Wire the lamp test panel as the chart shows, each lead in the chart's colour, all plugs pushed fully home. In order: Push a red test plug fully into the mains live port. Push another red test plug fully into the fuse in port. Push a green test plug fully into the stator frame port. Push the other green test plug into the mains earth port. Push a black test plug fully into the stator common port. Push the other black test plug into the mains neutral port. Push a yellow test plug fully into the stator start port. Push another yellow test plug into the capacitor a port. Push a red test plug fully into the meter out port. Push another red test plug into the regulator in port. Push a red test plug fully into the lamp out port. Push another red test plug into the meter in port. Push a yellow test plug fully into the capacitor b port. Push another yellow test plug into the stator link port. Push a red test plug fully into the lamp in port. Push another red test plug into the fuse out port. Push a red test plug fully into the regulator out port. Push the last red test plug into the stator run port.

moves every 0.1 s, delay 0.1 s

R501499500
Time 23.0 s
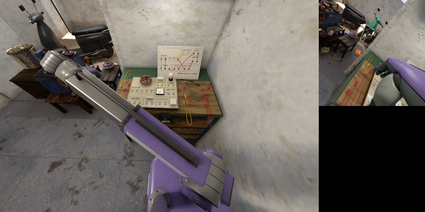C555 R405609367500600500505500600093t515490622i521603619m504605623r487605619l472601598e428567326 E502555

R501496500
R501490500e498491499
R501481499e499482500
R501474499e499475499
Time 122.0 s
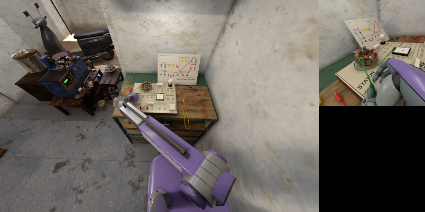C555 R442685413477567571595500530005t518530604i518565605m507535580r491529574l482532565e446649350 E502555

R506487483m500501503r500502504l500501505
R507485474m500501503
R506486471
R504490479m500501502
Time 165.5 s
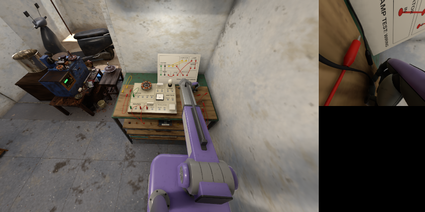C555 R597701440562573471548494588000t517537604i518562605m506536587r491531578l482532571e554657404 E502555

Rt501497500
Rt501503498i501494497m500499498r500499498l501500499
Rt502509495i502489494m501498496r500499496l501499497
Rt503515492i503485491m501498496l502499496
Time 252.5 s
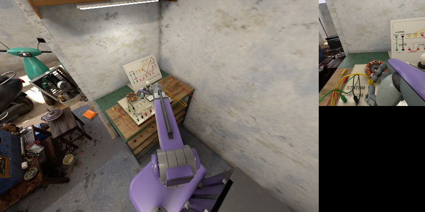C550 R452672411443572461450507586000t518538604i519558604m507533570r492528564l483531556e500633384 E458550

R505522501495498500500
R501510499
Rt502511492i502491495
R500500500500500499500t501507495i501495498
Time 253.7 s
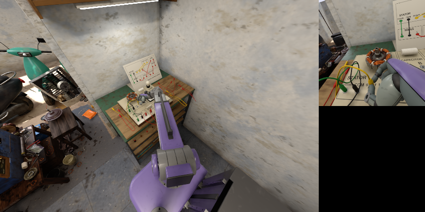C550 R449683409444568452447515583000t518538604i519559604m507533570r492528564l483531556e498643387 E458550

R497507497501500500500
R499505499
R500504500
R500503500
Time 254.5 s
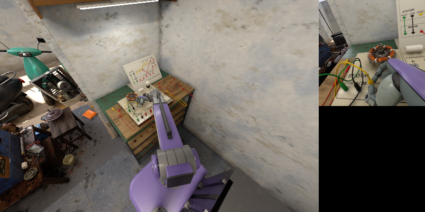C550 R447688408444568453446514583000t518538603i519559604m507533570r492528564l483531556e496646386 E458550

Rt500508496i501494497
Rt500509495i502493497
Rt500510494i502492496
Rt500511493i501490495
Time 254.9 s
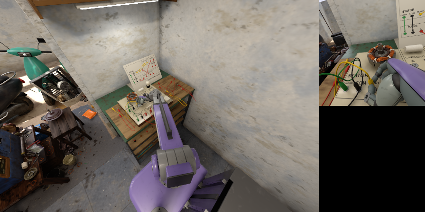C550 R447688408444568453446514583000t518538603i519559604m507533570r492528564l483531556e496647386 E458550

Rt500513492i501489494
Rt501513492
R500500500
R500498500
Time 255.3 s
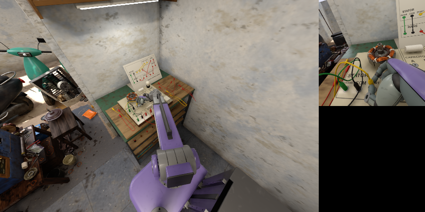C550 R445687407444568453447514583000t518538603i519558604m507533570r492528564l483531556e494646385 E458550

R500495500
R500492500t501512492i502491495
R500492499t500508495i501495498
R500495499t500506496i500496499
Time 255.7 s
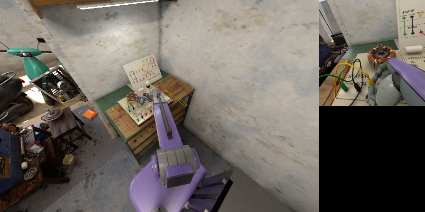C550 R447686408445568453446514583000t518538604i519558604m507533570r492528564l483531556e496645386 E458550

hold
Ri501495497
Rt501506496
hold
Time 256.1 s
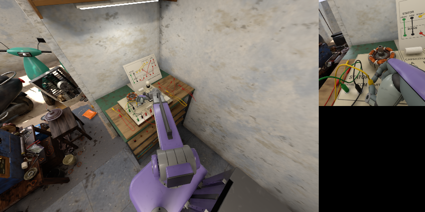C550 R447685408445568453446514583000t517538604i519559605m507533570r492528564l483531556e496644385 E458550

hold
hold
R499500499
hold
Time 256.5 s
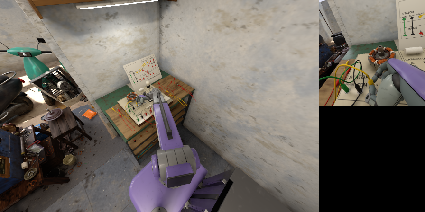C550 R447685408445568453446514583000t517538603i519559604m507533570r492528564l483531556e496644385 E458550

hold
hold
R501500500500500499500
hold
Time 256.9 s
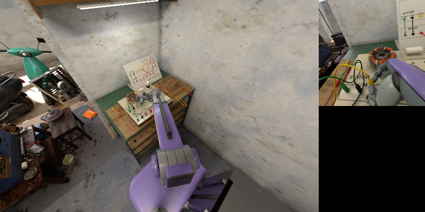C550 R447685408445568453446514583000t517538603i519559604m507533570r492528564l483531556e496644385 E458550

R500501500500499498500
R500502499500499498500
R500501499
R500499499501500499500
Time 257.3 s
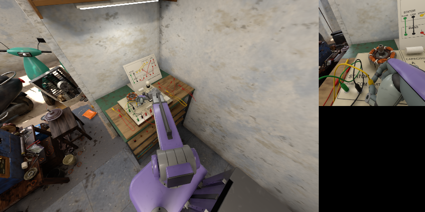C550 R447686408447570452446516583000t517538603i519559604m507533570r492528564l483531556e495644386 E458550

R500500500
R501502500
R501504500
R501503500
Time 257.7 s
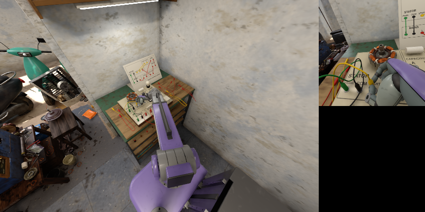C550 R447687408447571453446515583000t517538603i519559604m507533570r492528564l483531556e495644385 E458550

R500502500
R500501499
R500502499
Rt501507496i501494497
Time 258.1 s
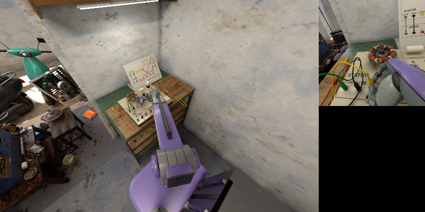C550 R447688408447570453446515583000t517538603i519559604m507533570r492528564l483531556e495645386 E458550

Rt501508496i501493497
Rt501509495i501492496
Rt501511494
Rt501512493i502490495
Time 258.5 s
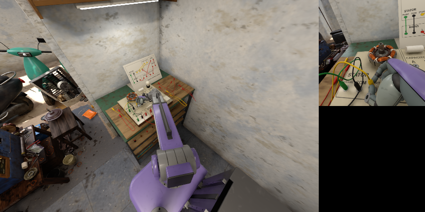C550 R447688408447571453446515583000t517538603i519559604m507533570r492528564l483531556e495645386 E458550

Rt501513492i502489494
R500500500
R500498500
R500495500
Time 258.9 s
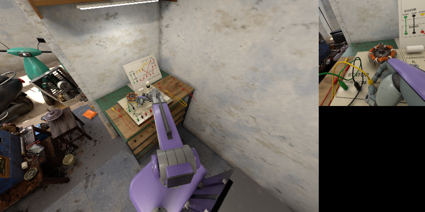C550 R447688408447571453446515583000t517538603i519558604m507533570r492528564l483531556e495645386 E458550

R500492500t502512492i502491495
R501490499t501508495i501495497
R501490499t501506496i501496498
R501492500
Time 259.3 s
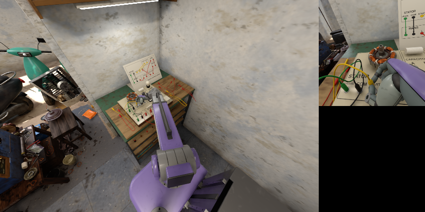C550 R447686408447571453446515583000t517538604i519558604m507533570r492528564l483531556e495643385 E458550

R500495500
hold
hold
hold
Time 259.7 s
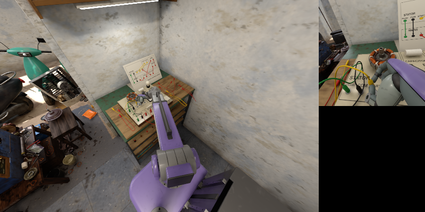C550 R447683408447571453446515583000t517538603i519559604m507533570r492528564l483531556e495641385 E458550

R500493500
R500485500501500500500
R497473500507498499500
R494464500515496498500
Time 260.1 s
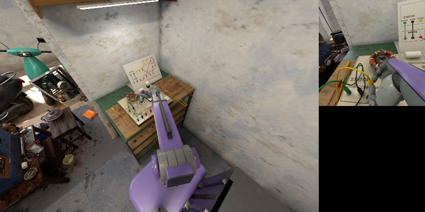C550 R447681408447571453446515583000t517538603i519559604m507533570r492528564l483531556e495639385 E458550

R485462500521495496500
R476467501524494495500t501507496i500495497
R468476502526494493500t502508495i501493496
R465485502527494491500t501509494i501492496
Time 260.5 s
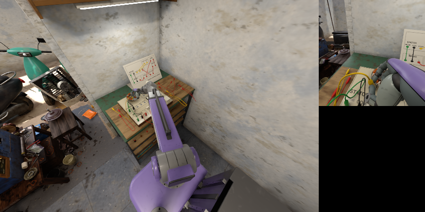C550 R440666409455585473440494580000t517538603i519559604m507533570r492528564l483531556e489627379 E458550

R464493502526494490500t502511493i502491495
R465498502525494489500t502512493i502490495
R466501502525495487500t502513492i502489494
R467505502525495485500
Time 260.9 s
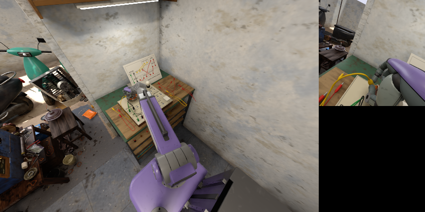C550 R428664411468595498432478570000t517538603i519559604m507533570r492528564l483531556e475623372 E458550

R469511502524495483500t502514491
R472517501522495482500
R477525500521496481500
R483530500520496480500
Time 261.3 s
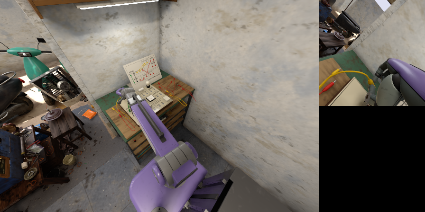C550 R415669413491594532421474555000t517538604i519558604m507533570r492528564l483531556e459626365 E458550

R490536500519496479500
R494539501518496478500
R497539504515497480500
R499536508512497482500
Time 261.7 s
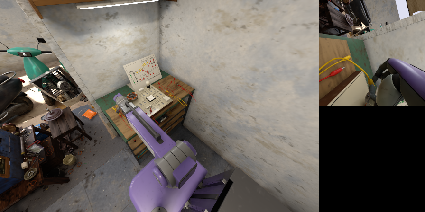C550 R411683414515582555412485545000t517539604i519558604m507533570r492528564l483531556e447638359 E458550

R502526513507498487500
R504514515504499493500
R505506510
R503503504t501510493i501492496
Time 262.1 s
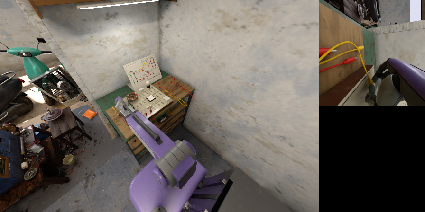C550 R412692419525574563410495542000t517539604i519559604m507533570r492528564l483531556e442648360 E458550

Rt501507495i501495498
hold
R501500499
hold
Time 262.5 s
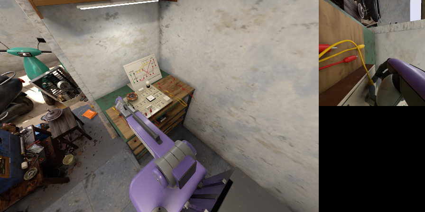C550 R412693420525573563410495542000t517538604i519559605m507533570r492528564l483531556e442649361 E458550

hold
R501500500t501508495i501493496
Rt501509494i501492495
Rt501505497i501496498r500500499
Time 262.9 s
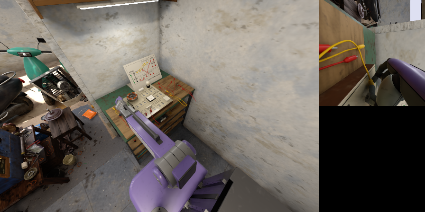C550 R412693420525573563410495542000t517538603i519559605m507533570r492528564l483531556e442649361 E458550

Rt501500500i500500501r500500501
Rt500499500i500501500r499500500
Rt500499500i500501500r500500499
Rt500499500i500501500r500500499
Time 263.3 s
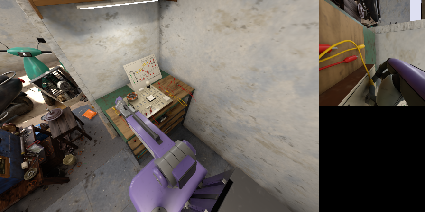C550 R412693420525573563410495542000t517537604i519561605m507533570r492528565l483531557e442649361 E458550

Rt500498501i500501500
Rt500494500i500505501m500500501r500500501l500500501
Rt501493502i499507501m500501508r499501506l500500506
Rt501495501i499504500m500502509l500499507
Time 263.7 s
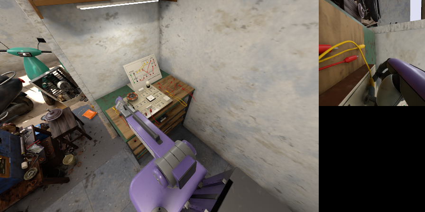C550 R412693420525573563410495542000t517535604i519563605m507533570r493528565l483531557e442649361 E458550

Rt500498500m500502509r499502509l500501508
R501496500i500499499m500503508
R501491500t501498499m499502507r500502504l500501503
R501482500t501499500m499501505r500501503l500501502
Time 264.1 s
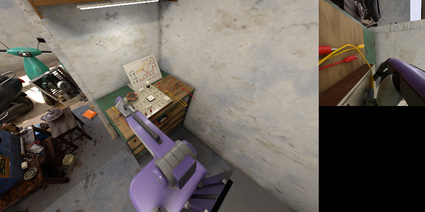C550 R412692420525573563410495542006t517530604i518567605m507535582r491530575l483531566e442649361 E458550

R501475500m500501502l500501502
R501476500m500501502l500501504
R501487500
hold
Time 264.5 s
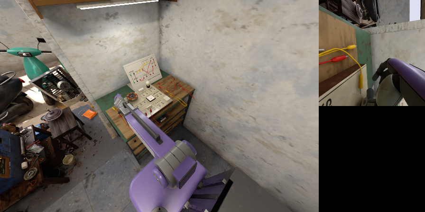C550 R412684420525573563410495542007t518529604i518566605m506536586r492531578l482532569e443642361 E458550

R500499500m500500501
hold
hold
hold
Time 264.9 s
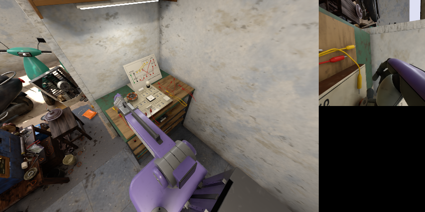C550 R412684420525573563410495542007t518529604i518566605m506536587r491531578l482532570e442641361 E458550

R501500500500503500500
R500500501500507500500
R499499501500512499500
R499499501500516500500
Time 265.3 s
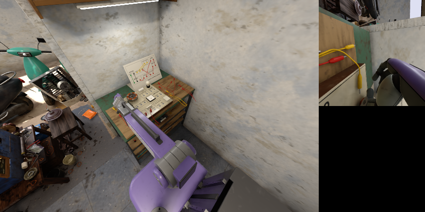C550 R412684420529573561412495548007t518529604i518566605m506536587r491531578l482532570e441642360 E458550

R499499501500521500500
R499499502500525500500
R498498502501527499500
R498498502501527499500
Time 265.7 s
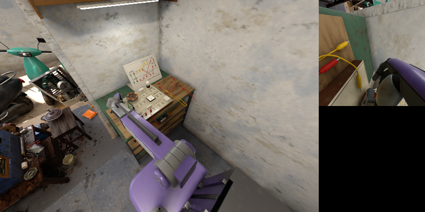C550 R412684421546574550430495572007t518529604i518566605m506536587r491531578l482532570e430642360 E458550

R498498501500525500500
R499499501500520500500
R499499501500515499500
R500499501500510499500
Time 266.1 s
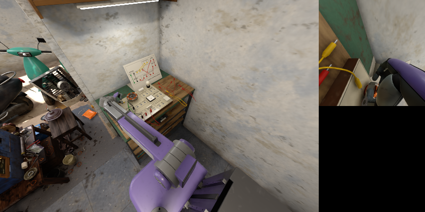C550 R412684421558574535454495589007t518529604i518566605m506536587r491531578l482532570e417642363 E458550

hold
R501499500500502500500
hold
hold
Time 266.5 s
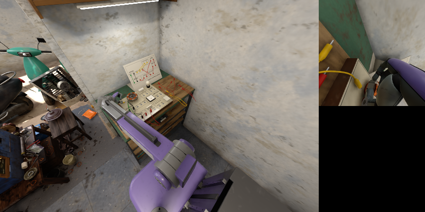C550 R412684421562573529462495592007t518529604i518566605m506536587r491531578l482532570e413642365 E458550

hold
hold
R502500500
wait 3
R501505500500499500500
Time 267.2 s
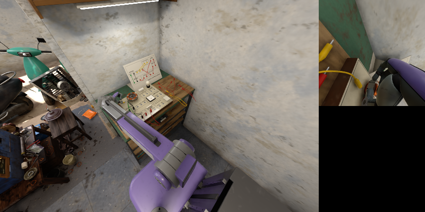C550 R412684421562573529462495593007t518529604i518566605m506536587r491531578l482532570e413642365 E458550

R502512499500498500500
R502517499500497500500
R501516499
R501514500
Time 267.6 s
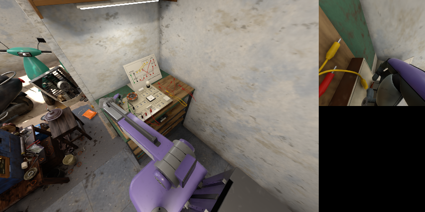C550 R412689421561573531460495591007t518529604i518566605m506536587r491531578l482532570e414646365 E458550

R501511500
R501507500
R501505500
hold
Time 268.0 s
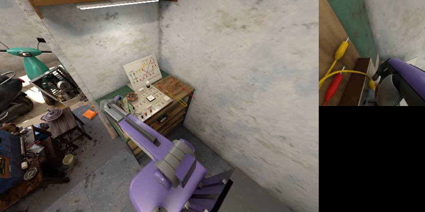C550 R412693421561573531460495591007t517530604i518566605m506536587r491531578l482532570e414650365 E458550

R501503500
Rt501501501i500498500
Rt501504501i500495500
hold
Ri501495499
Rt502503500i501495498
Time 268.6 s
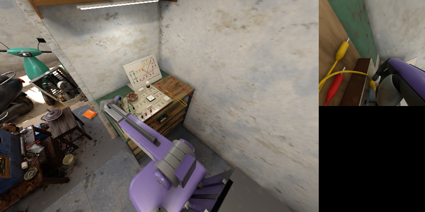C550 R412694421561573531460495591005t516531604i518566606m506536587r491531578l482532570e414650365 E458550

Ri501494499
hold
Rt502503500i501495499
Ri501494498
hold
Rt501503500
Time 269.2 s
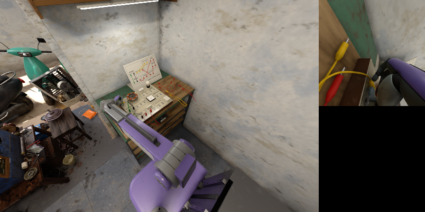C550 R412693421561573531460494591002t516534604i518565606m506536587r491531578l482532570e414650365 E458550

hold
hold
Rt501502500
Rt501502500i500499499
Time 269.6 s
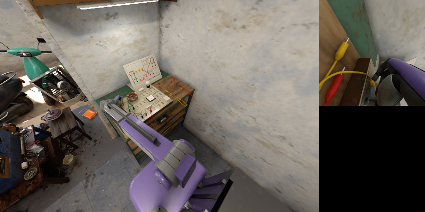C550 R412693421561573531460494591000t516535604i518564605m506536587r491531578l482532570e414650365 E458550

Rt501502500
Rt501502500
Ri500499500
Rt502503498i501494497m500499498r500500498
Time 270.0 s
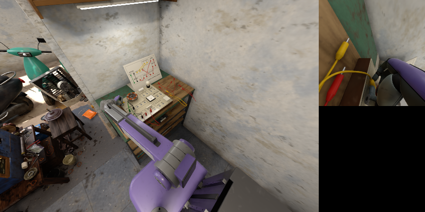C550 R412694421561573531460494591000t516537604i518565605m506536587r491531578l482532570e414651365 E458550

Rt502509495i502488494m500498496r500499496l501500497
Rt503513491i503483490m500498496l501499496
Rt502511494i503485492m500498496r500499496
Rt502511494m500498496r500499496l501499496
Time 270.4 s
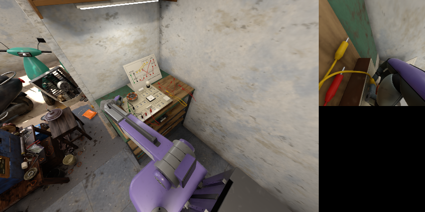C550 R412693421561573531460494591000t517540602i520562603m506535583r492530575l483531566e414651365 E458550

R500503498m500498496r500499496l501499496
Rt502511493i501486493m500499496r500499496l501500496
Rt502511492i501485492m500499496r500499496l501500496
R500501499t501506496i500492496m500500499r500500499l500500499
